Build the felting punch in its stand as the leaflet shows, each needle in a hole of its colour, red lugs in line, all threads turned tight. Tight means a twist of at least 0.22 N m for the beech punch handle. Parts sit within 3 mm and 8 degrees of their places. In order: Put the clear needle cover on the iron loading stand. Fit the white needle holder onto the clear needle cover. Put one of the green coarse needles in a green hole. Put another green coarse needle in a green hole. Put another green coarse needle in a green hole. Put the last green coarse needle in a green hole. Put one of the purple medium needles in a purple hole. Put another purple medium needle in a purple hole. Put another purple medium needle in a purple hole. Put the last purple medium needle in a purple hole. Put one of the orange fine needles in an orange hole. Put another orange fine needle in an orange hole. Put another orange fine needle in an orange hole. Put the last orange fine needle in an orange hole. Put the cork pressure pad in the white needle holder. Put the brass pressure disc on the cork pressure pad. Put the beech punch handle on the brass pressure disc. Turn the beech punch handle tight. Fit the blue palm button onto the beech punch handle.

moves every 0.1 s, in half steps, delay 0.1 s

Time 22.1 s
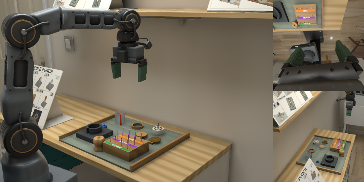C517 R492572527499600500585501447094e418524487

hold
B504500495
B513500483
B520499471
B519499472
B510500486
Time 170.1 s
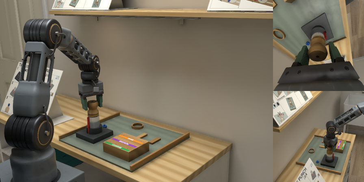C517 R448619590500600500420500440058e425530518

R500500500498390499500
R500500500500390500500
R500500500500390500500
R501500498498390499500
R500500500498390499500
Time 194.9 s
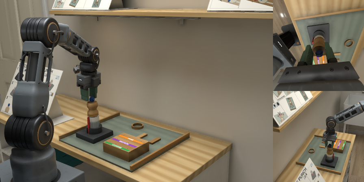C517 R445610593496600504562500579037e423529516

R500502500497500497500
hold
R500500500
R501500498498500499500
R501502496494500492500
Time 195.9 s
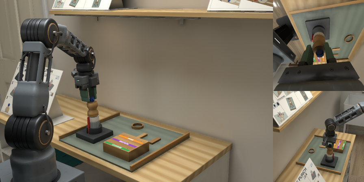C517 R445611592504600497562500579025e423530518

hold
hold
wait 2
R500490500506500508500
R499482502512500516500
R500484500515500519500
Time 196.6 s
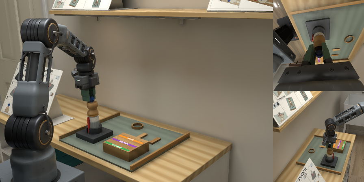C517 R445610592500600500562500579023e423529516

R500492500517500523500
R500494500527500536500
R500490500537500548500
R501488498543502554500
R503490500543502554500
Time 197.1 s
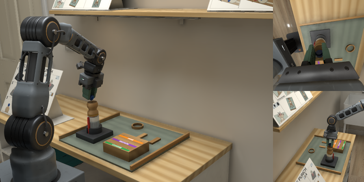C517 R445607592467591525562500579023e427528510

R504492498543500554500
R504492498543498554500
R504492498543500554500
R504492498542500555500
R507494495542500555500
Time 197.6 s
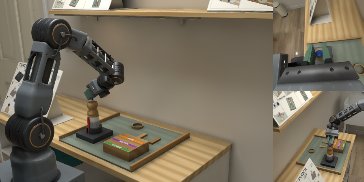C517 R446604592431547555562500578023e438531514

R507496495542500552500
R505496497534500540500
R504498498522500527500
R501500498511500512500
hold
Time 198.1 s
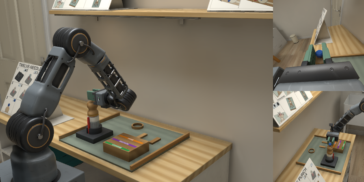C517 R448603591422501562562500578023e448539521

hold
hold
R497504500
R497508500499498502500
R498512499
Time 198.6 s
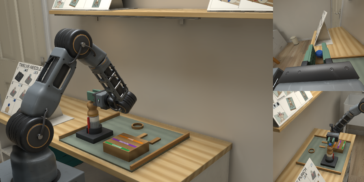C517 R447604591422500562562500578023e448539521

R500514500500500500500
R500516500
R498518499
R498524499
R497530500
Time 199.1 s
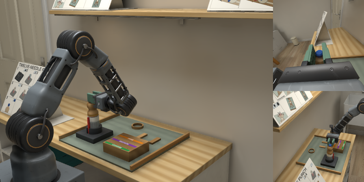C517 R448607591422498562562499578023e450541523

hold
R498520499
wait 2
R498510499
R498502499494500498514
R498498499
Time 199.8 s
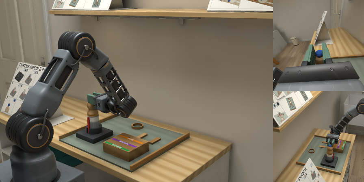C517 R448607591422499562562499578023e450541523

hold
R498496499
hold
hold
hold
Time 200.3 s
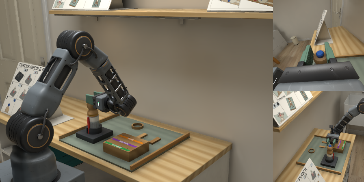C517 R447607591422500562562500578037e449540522

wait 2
R516494488
R532482475500500500540
R539462468500500500540
R540448469500500500540
R532452475500500500540
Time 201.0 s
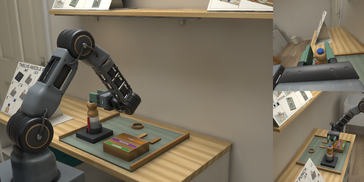C517 R453602586422500562562500578037e450539518

R523464483500500500540
R511480491500500500540
R503494497500498500532
R499500502
hold
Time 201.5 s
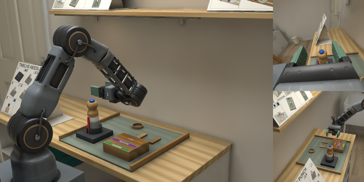C517 R458594582421500562562500579084e449536514

hold
hold
hold
hold
hold
